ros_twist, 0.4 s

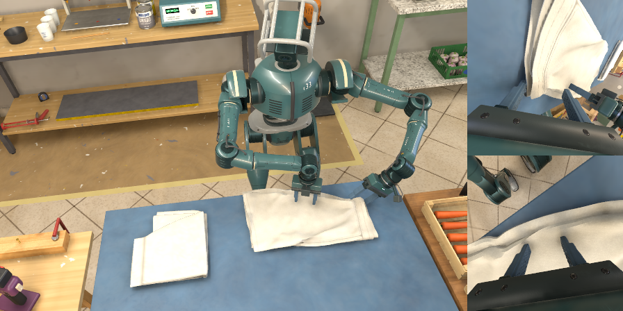R 421 9 18, 1 0 -100, 34 94 0, 60. L 464 209 40, 1 -67 -74, 1 -74 67, 71. Base. Camera 1367 -295 1289, -70 2 -72, 10 99 -6

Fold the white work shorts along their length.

right_twist: {linear: {x: 0.000, y: 0.000, z: 0.000}, angular: {x: 0.00, y: 0.00, z: 0.00}}
right_gripper: {position: 0.060}
left_twist: {linear: {x: 0.013, y: -0.001, z: 0.008}, angular: {x: -0.06, y: -0.01, z: 0.00}}
left_gripper: {position: 0.071}
cmd_vel: {linear: {x: 0.000, y: 0.000}, angular: {z: 0.000}}
